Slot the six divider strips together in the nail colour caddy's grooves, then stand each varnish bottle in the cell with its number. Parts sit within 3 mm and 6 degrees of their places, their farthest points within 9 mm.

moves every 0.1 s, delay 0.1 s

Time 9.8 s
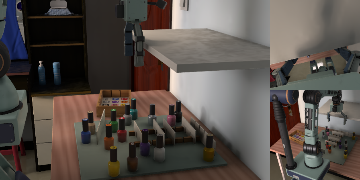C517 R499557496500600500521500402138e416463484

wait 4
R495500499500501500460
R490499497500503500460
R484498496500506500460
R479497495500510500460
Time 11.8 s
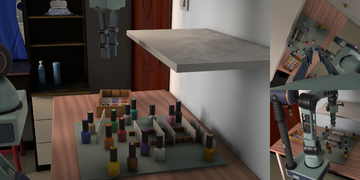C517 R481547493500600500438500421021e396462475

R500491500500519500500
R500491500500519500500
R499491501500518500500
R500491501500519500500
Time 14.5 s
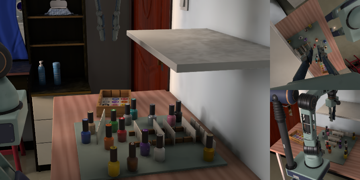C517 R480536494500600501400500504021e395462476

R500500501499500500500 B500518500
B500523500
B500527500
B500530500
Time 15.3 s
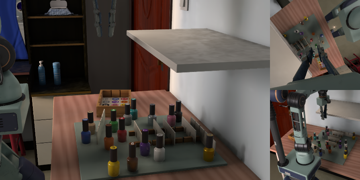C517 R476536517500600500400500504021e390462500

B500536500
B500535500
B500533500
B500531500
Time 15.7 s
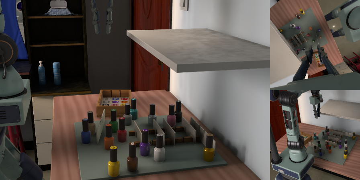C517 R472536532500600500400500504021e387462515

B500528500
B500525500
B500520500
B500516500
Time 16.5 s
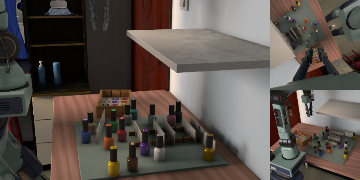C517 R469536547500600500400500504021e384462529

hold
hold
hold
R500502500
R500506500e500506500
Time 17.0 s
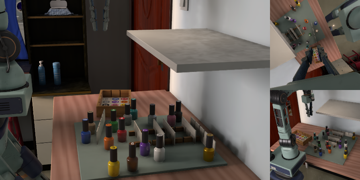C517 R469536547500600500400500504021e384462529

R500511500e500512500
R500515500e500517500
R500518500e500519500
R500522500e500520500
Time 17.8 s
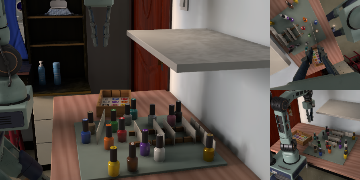C517 R469552547500600500400500504021e384477529

R500521500e500521500
R500521500e500521500
R500520500e500520500
R500519500e500520500
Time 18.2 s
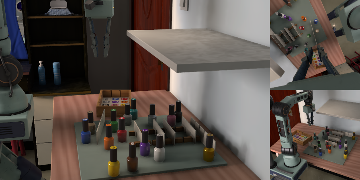C517 R469563547500600500400500504021e384486529

R500520500e500520500
R500520500e500520500
R500519500e500520500
R500519500e500520500
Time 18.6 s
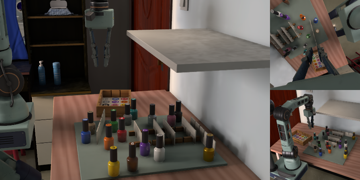C517 R469571547500600500400500504021e384495529

R500519500e500520500
R500519500e500521500
R500520500e500521500
R500521500e500521500
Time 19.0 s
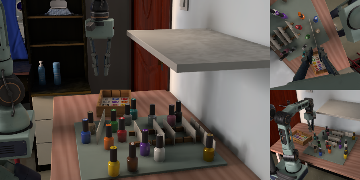C517 R469579547500600500400500504021e384504529

R500521500e500521500
R500521500e500521500
R500521500e500521500
R500521500e500521500
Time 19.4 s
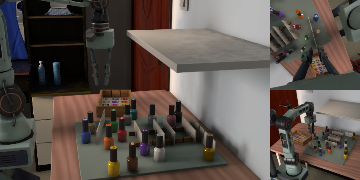C517 R469589547500600500400500504021e384513529

R500521500e500521500
R500520500e500521500
R500520500e500520500
R500520500e500520500
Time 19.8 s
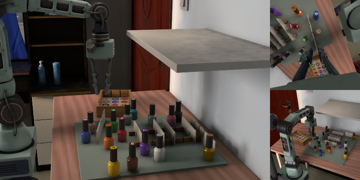C517 R469598547500600500400500504021e384522529

R500517500e500520500
R500512500e500519500
R500508500e500513500
hold
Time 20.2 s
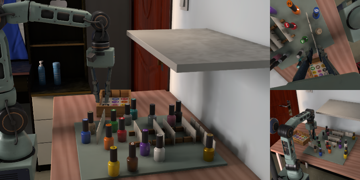C517 R469604547500600500400500504021e384530529

R500501500
hold
hold
hold
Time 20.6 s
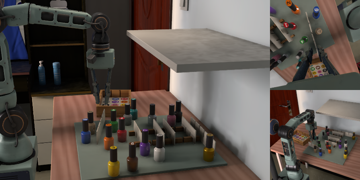C517 R469604547500600500400500504021e383530529

R501505500
R502509501
R500516500
R498520500
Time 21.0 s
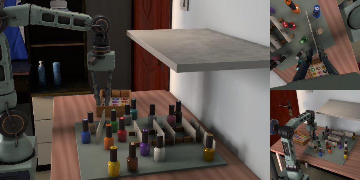C517 R469608547500600500400500504021e384530529

R498518499
R499512500
hold
R500502500
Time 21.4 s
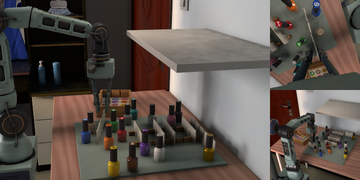C517 R469614547500600500400500504021e384530529

hold
hold
R500505500
R500511500
R500514500
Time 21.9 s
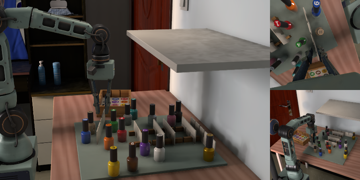C517 R469617547500600500400500504021e385530530

R500514500
R500511500
R500507500
hold
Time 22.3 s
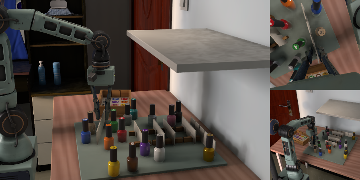C517 R469621547500600500400500504021e386530530

hold
R500500500500500500479
hold
hold
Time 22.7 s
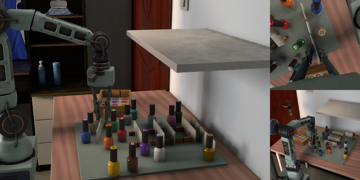C517 R469621547500600500400500504014e386530530

hold
hold
hold
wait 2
R500492500
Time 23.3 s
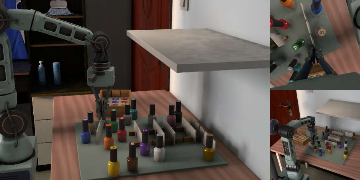C517 R469621547500600500400500504002e386530530

R500484500
R500480502
R501478506
R501479519
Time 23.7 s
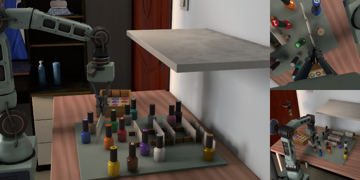C517 R469614548500600500400500504002e384530529

R501481532
R501486543500499501500
R502489549
R502494553500498500500
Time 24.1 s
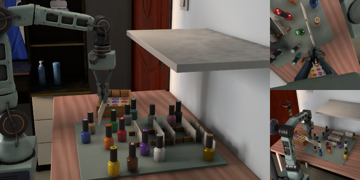C517 R469606563499600499400499503002e389530533

R502497554
R502498553501499500500
R502498553501499500500
R502499554501498500500
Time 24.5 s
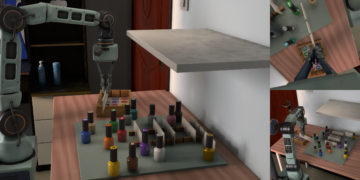C517 R471605586499600499400499501002e398531541

R502500554
R502502551501499500500
R502504544e514508525
R501508531501499499500
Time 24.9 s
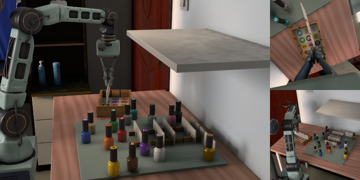C517 R472605611499600499400499499002e407534553

R500509515
R501505504
hold
R500500500
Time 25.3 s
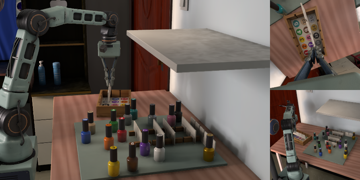C517 R472608615500600500400500498002e408535555

hold
hold
R501502500498500500500
R501504500497500500500
R501505500497500501500
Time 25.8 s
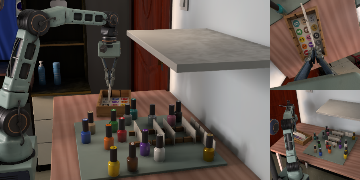C517 R472609615500600497400500498002e409535556

R501504500
R501504500
R500502501
R500501502
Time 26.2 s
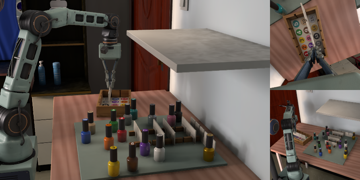C517 R472610615499600496400499498002e410536557

R500501502
R500502501
R500502500501500500500
R500503499
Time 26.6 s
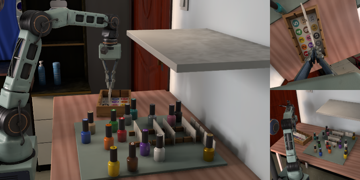C517 R472611616499600496400499498002e410536557

R500503499502500500500
R500503499502500500500
R500503499502500500500
R500504499
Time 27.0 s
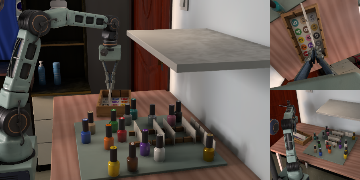C517 R472612615499600500400499498002e409535556

R500505499
R500506500
R500506500
R500506500
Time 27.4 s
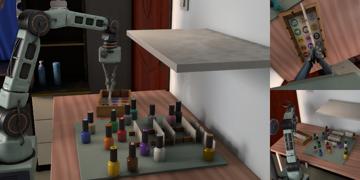C517 R472615615499600500400499498002e409535556

R500506500
R500506500
R500506500
R500506500
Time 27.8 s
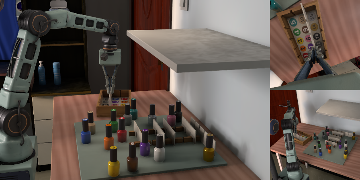C517 R472617615499600499400499498002e409536556

R500506500
R500506500
R500505500
R500504500
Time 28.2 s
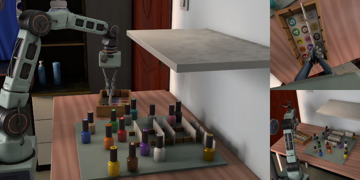C517 R472619615500600499400500498002e410536556

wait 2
R500502500500500500510
R500500500500500500507
R500494500
R501486500
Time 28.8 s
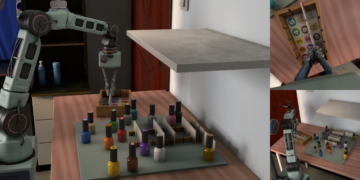C517 R472618615499600499400499498013e409536556

R502482497499500500500
R506481491498499500508
R513483479495499500500
R521484467492499500500
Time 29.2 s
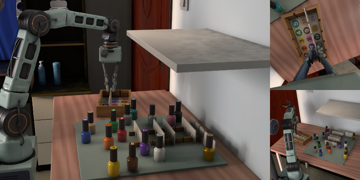C517 R474611612500600497400500497017e410536556

R525487461490498500500
R527487458490498500500
R528487457489498499500
R529487456489498499500
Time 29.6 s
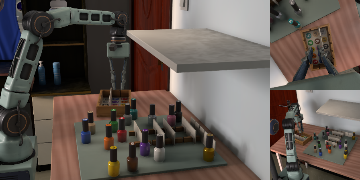C517 R485605595500599483400499495021e414537556

R529489457489498499500
R530490457489498499500
R529494458488498499500
R530497458488498499500
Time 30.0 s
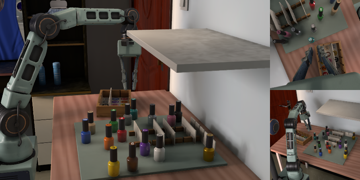C517 R498600576502595468400499492021e421540557

R532501459488498498500
R532504460488498498500
R533508461488498498500
R534511461488498498500
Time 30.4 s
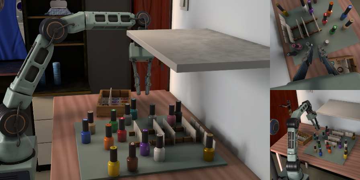C517 R511601558504587451401499490021e429544559

R533513463489498498500
R534515462489497498500
R535515464490497498500
R536514463490498498500
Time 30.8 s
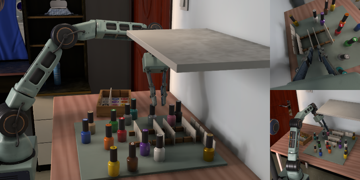C517 R528607539508577437401499486021e438551560

R537512464492498498500
R537510464494497498500
R538507464496497498500
R538504466497497498500
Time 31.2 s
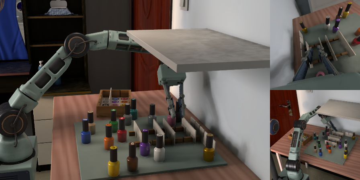C517 R542611525510571430401499484021e450560558

R538501467499498499500
R535499470501498500500
R525502477
R515503485501499499500
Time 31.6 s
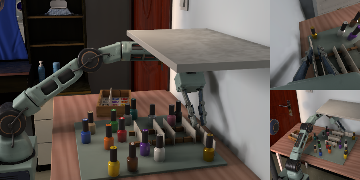C517 R558612510512570430402499482021e463574551

R507502495
hold
R500500501
hold
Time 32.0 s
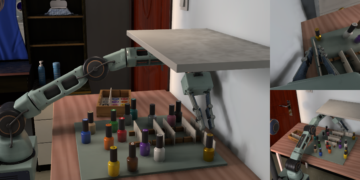C517 R560613509513571431402500481021e464576550

R500500500
R500501500
R501505498
R502510496
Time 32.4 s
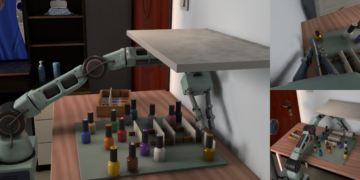C517 R560613509513571431402500481021e464576550

R502515494499500500500
R502515493
R502511495
R501508497
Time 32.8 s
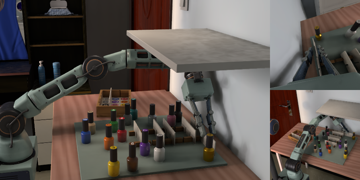C517 R561619506513570430402500481021e464576549

R500504499
hold
hold
R500500500500499500479
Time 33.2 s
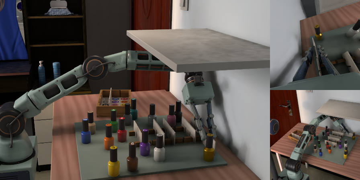C517 R561620506513570430402500481021e464576549

hold
hold
hold
hold
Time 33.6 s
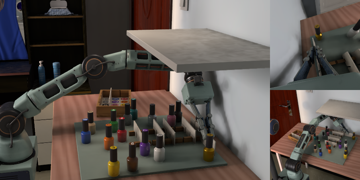C517 R561620506514570430402500480003e464575549

hold
hold
hold
R500493500
R500486500
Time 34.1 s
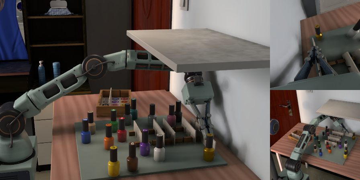C517 R561619506514570430402499480002e464575549

R500480501
R499479503498500499500
R497475509493500498500
R494472515489499498500
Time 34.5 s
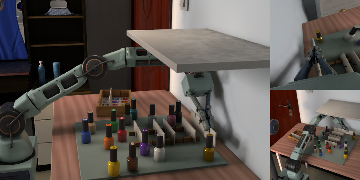C517 R560608509515565426402500480002e463575551

R491468521486498497500
R488466524485498496500
R484465527485498497500
R480465527486498497500e476481523
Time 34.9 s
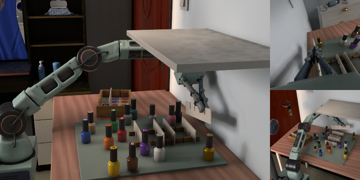C517 R555596518520549415403500477002e455568562

R476467527488499497500e474480518
R473470526491499498500e475482516
R469473527494500499500e473482514
R465475525
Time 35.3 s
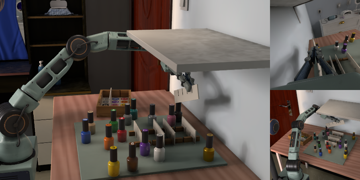C517 R543582529524536410403500475002e442559569

R461479524501502500500
R459484522503503501500
R457488522506503502500
R455490523508504503500
